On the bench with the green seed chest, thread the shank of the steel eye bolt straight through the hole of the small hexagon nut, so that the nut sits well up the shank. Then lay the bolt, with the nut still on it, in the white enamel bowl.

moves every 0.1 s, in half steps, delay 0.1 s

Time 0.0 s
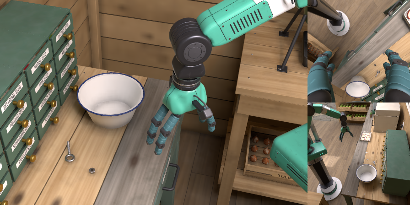C541 R521680433500600500414500448126t518426647i518574647m482574647r482426647e590588446

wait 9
R498502501t500501500i500499500m500499500r500501500
R491506503501500502500t500512500i500488500m500488500r500512500
R478514510499498504500
R457528517498496507500t500510499i500490499m500490499r500510499
R437540527498494511500t500506499i500490499m500490499r500510499
R420552533498492513500t500505500i500489500m500489500r500511500
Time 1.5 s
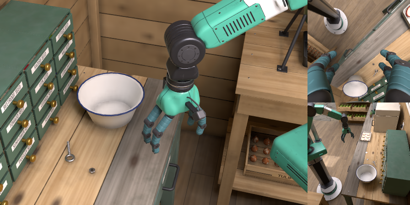C541 R514685436496600499416496446102t518441646i518558647m482558647r482442647e584590447

R413556536500490517500t500505500i500490500m500490500r500510500
R411560536502490516500t500507500i500495500m500495500r500505500
R409560537502490518500t500508500i500497500m500497500r500503500
R409560537502488518500t500501501i500493500m500493500r500507500
R409558537504488518500t500510500i500477498m500477498r500523498
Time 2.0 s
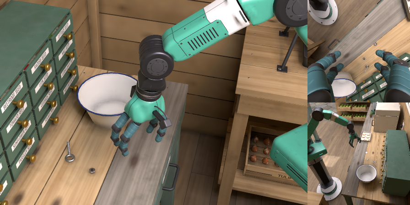C541 R494698444484599499421486440083t518450647i518549647m482549647r482451647e572599449

R409558537504488518500t500501500i500497500m500497500r500503500
R409558537504488518500t500501499i500507500m500507500r500493500
R409560537504486518500t500498500
R411558536506486517500
R411560536508488516500
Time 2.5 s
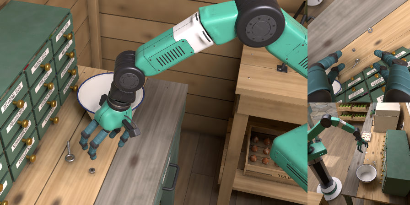C541 R471712453471596499431478431078t518452647i518546646m482546646r482454646e557614453

R409560537509488518500
R409560537509486518500
R411558536509486518500
R422552530507488514500
R433544526507490512500
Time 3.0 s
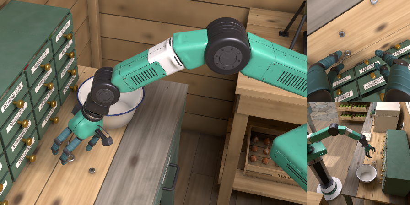C541 R448727462458591502442475422079t518452647i518547646m482547646r482453646e544635458

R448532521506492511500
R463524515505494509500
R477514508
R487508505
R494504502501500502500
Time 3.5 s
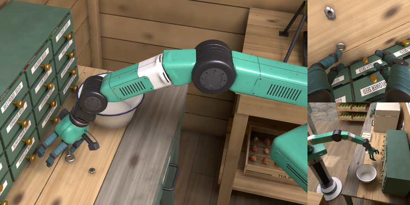C541 R438734466452588503448474418079t518452647i518547646m482547646r482453646e539653460

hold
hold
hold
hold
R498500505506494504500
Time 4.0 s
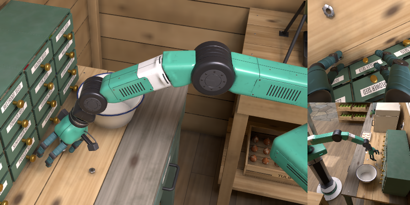C541 R438734466452587503448474418079t518452647i518547646m482547646r482453646e539653460

R493500511510486511500
R488500521520474520500
R487502528527468527500
R488502526525472523500
R491500516516484515500
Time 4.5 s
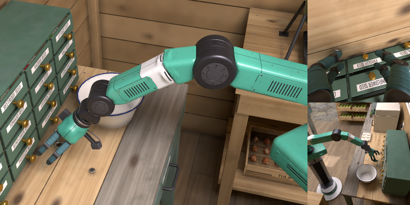C541 R435734471439579505467481408079t518452647i518547646m482547646r482453646e540649462

R496500506509492507500
hold
hold
R500502500
hold
R499502503501500502500
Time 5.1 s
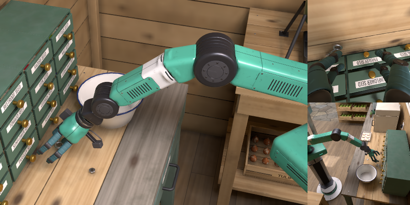C541 R434734472435576506473485405079t518452647i518547646m482547646r482453646e540648462

R498502505501500508500
R495504510504498516500
R490508514508496523500
R489508517509496524500
R490508514508496523500
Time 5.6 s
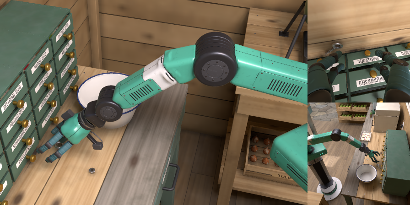C541 R432735474427568507477485404079t518452647i518547646m482547646r482453646e540649464

R493502511505498515500
R498502505503500508500
hold
hold
hold
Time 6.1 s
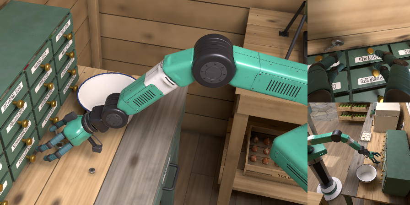C541 R431735476421560509479486403079t518452647i518547646m482547646r482453646e540650464

hold
R498504501
R498508501
R499512503
R499512503
R499512503
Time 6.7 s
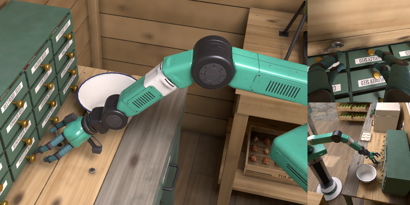C541 R431737476421560509479486403079t518452647i518547646m482547646r482453646e539651464

R498512501
R498510501
R500510500
R500512500
R500514500
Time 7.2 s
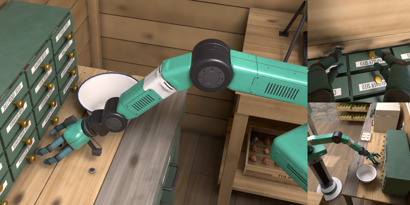C541 R431740476421560509479486403079t518452647i518547646m482547646r482453646e539654465

R500514500
R500510500
R500508500
R500508500
R500500500
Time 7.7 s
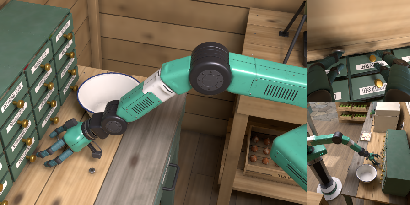C541 R431742476421560509479486403079t518452647i518547646m482547646r482453646e538656465

hold
hold
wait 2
Rt500499499
hold
R504500499
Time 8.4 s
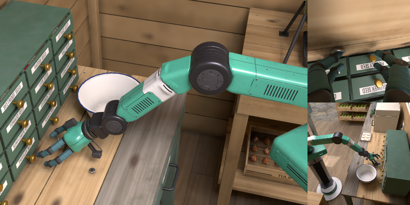C541 R431742476421560509479486403079t518452647i518547646m482547646r482453646e538656465

R509498497t501499500
R535498490
R561500480500498500500
R584500474
R592500471500496500500t500501501
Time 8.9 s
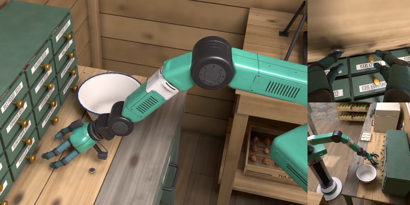C541 R437742475421560508479486403080t519451646i518547646m482547646r482453646e540650464

R594500471
R593500469500496500500
R593502469t499500500
R592502471500496500500
R584502474
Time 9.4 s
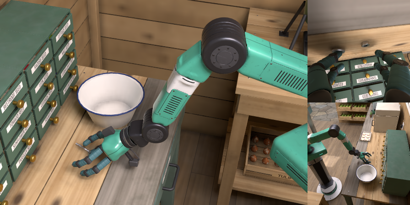C541 R462742467420560506482486403080t518452647i518547646m482547646r482453646e545635460

R573500478500496500500
R555498482
R540494488
R523482492
R508470497
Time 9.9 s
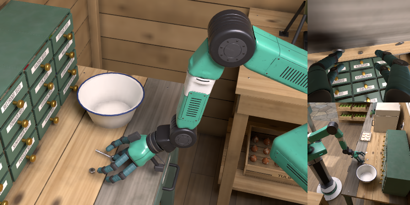C541 R477741462420560505484486402080t518452647i518547646m482547646r482453646e547630458

R500466500
R500476500
R500488500
hold
hold
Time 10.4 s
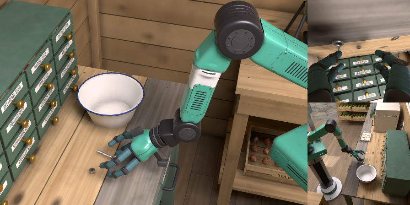C541 R477735462420560505484486402080t518452647i518547646m482547646r482453646e550625458

R499498503498500494500t500507496i500490492m500490492r500510492
R499498504497502486500t500512490i500487488m500487488r500513488
R498498511496504476500t500511488i500486486m500486486r500514486
R499502515494508466500t500512488i500489491m500489491r500511491
R499504522490510455500t500509493i500490496m500490496r500510496
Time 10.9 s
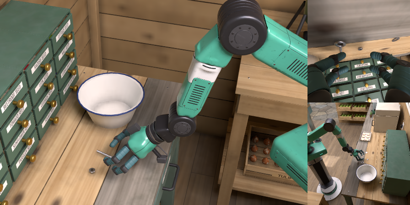C541 R477735463427569505481486403051t518465636i518532633m482532633r482468633e551623459

R499506522488512449500i500498499m500498499r500502499
R499510526489514445500t500503499i500496499m500496499r500504499
R499514526490514444500t500504500i500498500m500498500r500502500
R499518526491514446500t500496502i500494498m500494498r500506498
R500522523491516446500t500503498i500489496m500489496r500511496
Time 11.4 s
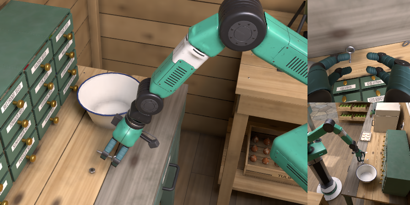C541 R478738469464593504465490407034t518474631i518524631m482524631r482476631e551622462

R501524521491514452500t500502498i500498499m500498499r500502499
R500524519493512458500t500504500i500504502m500504502r500496502
R500518513495510470500t500501501
R500514506497506480500
R501506502
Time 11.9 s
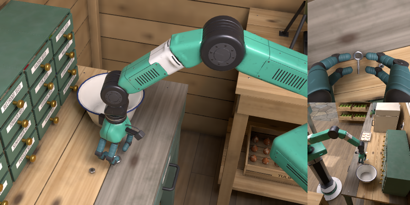C541 R479743474498600500453499412031t518476631i518523631m482523631r482477631e544639465

hold
hold
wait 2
R500504500500502500500
R500510500
R499514498500502500500
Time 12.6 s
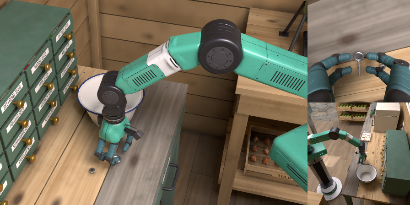C541 R479744474500600500452500412032t518476631i518524631m482524631r482476631e543641466

R499514498500502500500
R502512499
R502512499500502500500
R502514499
R500514500
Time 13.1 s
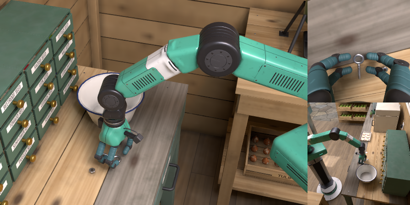C541 R479748474500600500451500413032t518476631i518524631m482524631r482476631e542644466

R500512500
R500510500
R500512500
R500512500
R500512500
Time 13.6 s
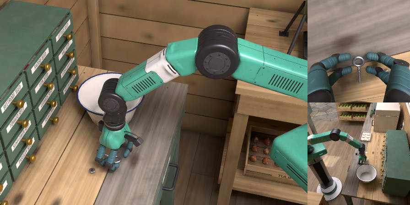C541 R479750473500600500451500413032t518476631i518524631m482524631r482476631e541645466

R500512500
R500500500
hold
Rt501500500
hold
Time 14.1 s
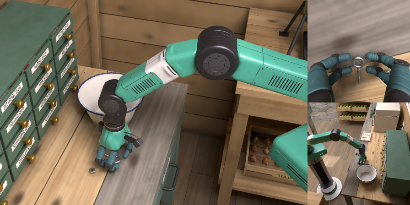C541 R479751474500600500451500413032t518476631i518524631m482524631r482476631e541646466

hold
hold
Rt500505500i500495500m500495500r500505500
hold
Ri500495500m500495500r500505500
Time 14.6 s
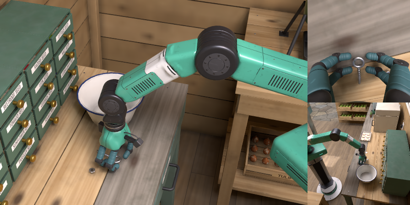C541 R479751474500600500451500413027t519479630i518522631m482522631r482478631e541646466

Rt499502500i500495500m500495500r500505500
Rt499502500i500495500m500495500r500505500
Rt500503500i500495500m500495500r500505500
Rt500503500i500495500m500495500r500505500
Rt500504500i500495500m500495500r500505500
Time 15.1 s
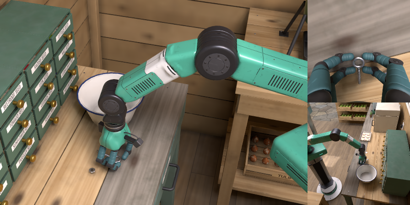C541 R479751474500600500451500413014t518484630i518514631m482514631r482486631e541646466

Rt500504500i500495500m500495500r500505500
Rt500504500i500499500m500495500r500500499
Rt500499500i500499499m500499499r500501499
R500502500t500501498i500496497m500496497r500505497
Rt500502498i500494497m500495497r500507497
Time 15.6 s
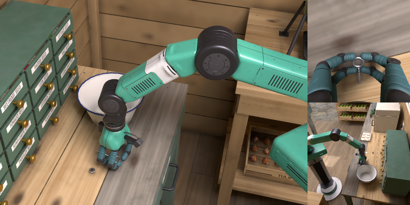C541 R479751474500600500451500413009t518486630i518511630m482510630r482488630e541646466

R500502500m500496498
R500502500t500503499i500494498m500496498
R500504500
Rr500505498
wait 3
R500502500
hold
hold
R498498501501506502500
R497494499499516504500
R491484499500536513500
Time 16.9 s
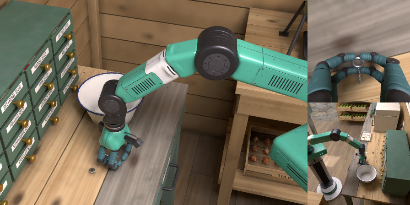C541 R479751474499600500448499414007t518487630i518510630m482509630r482490630e541645466

R484472497499554522500
R477464495496572529500
R475464494491582533500
R471466491485586535500
R469470490479588537500
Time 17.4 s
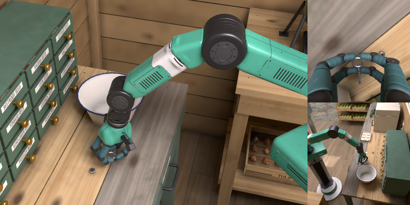C541 R473744473479598502413482453007t518487630i518510631m482509630r482490630e545634464

R468472488473586537500
R466474489469584539500
R466476489465582538500
R467478486460576538500
R475482490465562532500
